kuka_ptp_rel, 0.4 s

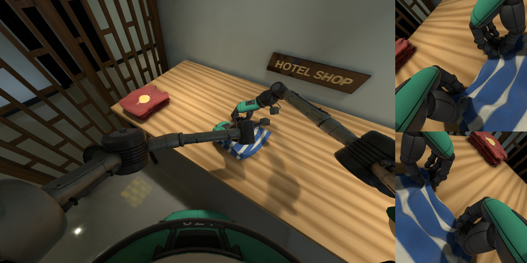R joints 57 38 -56 59 98 -69 -68, 559 -214 815, -6 4 -100, 27 96 2, 2, tips 17 43 121, 21 58 124, 4 62 124, -13 59 122, -27 61 110. L joints 61 -4 -87 77 18 -93 106, 461 -127 815, 4 -6 -100, -91 -41 -1, 3, tips 17 -44 121, 21 -61 125, 4 -62 124, -12 -59 121, -27 -61 109. Torso joints 281. Base. Head 0 48. Camera 114 1 1327, 60 0 -80, 0 -100 0

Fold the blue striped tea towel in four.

R: PTP_REL {A1 -0.15, A2 0.27, A3 0.08, A4 0.33, A5 0.02, A6 0.08, A7 0.38}
R: GRIP(0.0)
R: SET_thumb({thumb_x 0.5, thumb_y 7.4, thumb_z -3.6})
R: SET_index({index_x -0.9, index_y -5.8, index_z -1.7})
R: SET_middle({middle_x 0.8, middle_y -4.3, middle_z -1.2})
R: SET_ring({ring_x 0.0, ring_y -2.8, ring_z 0.1})
R: SET_little({little_x -0.1, little_y -3.1, little_z 0.0})
L: PTP_REL {A1 -0.07, A2 0.10, A3 -0.01, A4 0.42, A5 -0.06, A6 -0.29, A7 0.12}
L: GRIP(0.0)
L: SET_thumb({thumb_x 1.2, thumb_y -7.7, thumb_z -3.6})
L: SET_index({index_x 0.1, index_y 5.9, index_z -2.5})
L: SET_middle({middle_x 0.4, middle_y 4.3, middle_z -1.1})
L: SET_ring({ring_x -0.1, ring_y 3.8, ring_z 0.0})
L: SET_little({little_x -0.1, little_y 3.0, little_z 0.0})
